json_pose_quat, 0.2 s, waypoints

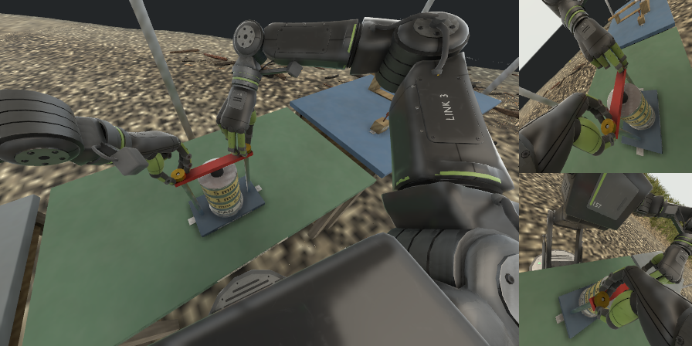R 418 -119 974, -1 0 -100, -72 69 0, 24, tips 15 27 124, 24 67 126, 6 66 125, -10 41 58, -21 40 52. L 390 55 975, 0 0 -100, -69 72 0, 24, tips 15 -28 124, 24 -67 125, 6 -67 125, -10 -41 57, -21 -40 52. Base. Head -22 52. Camera 92 -29 1292, 57 -23 -79, -38 -93 0
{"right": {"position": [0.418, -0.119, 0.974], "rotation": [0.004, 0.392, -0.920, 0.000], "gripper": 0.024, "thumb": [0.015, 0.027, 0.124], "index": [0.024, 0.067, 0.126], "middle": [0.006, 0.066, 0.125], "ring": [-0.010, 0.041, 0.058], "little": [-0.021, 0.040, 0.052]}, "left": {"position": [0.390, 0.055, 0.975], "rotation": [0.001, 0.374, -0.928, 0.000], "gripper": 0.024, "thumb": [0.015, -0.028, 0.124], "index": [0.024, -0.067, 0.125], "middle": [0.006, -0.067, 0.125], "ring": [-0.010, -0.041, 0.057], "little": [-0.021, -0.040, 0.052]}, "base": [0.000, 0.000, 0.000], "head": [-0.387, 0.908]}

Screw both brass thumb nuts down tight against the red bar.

{"right": {"position": [0.417, -0.120, 0.974], "rotation": [0.004, 0.244, -0.970, 0.000], "gripper": 0.009, "thumb": [0.017, 0.039, 0.121], "index": [0.023, 0.061, 0.124], "middle": [0.006, 0.062, 0.123], "ring": [-0.010, 0.041, 0.057], "little": [-0.021, 0.041, 0.051]}, "left": {"rotation": [-0.002, 0.216, -0.976, 0.003], "gripper": 0.009, "thumb": [0.016, -0.041, 0.120], "index": [0.023, -0.059, 0.123], "middle": [0.006, -0.062, 0.123], "ring": [-0.010, -0.042, 0.056], "little": [-0.021, -0.041, 0.051]}, "head": [-0.384, 0.907]}
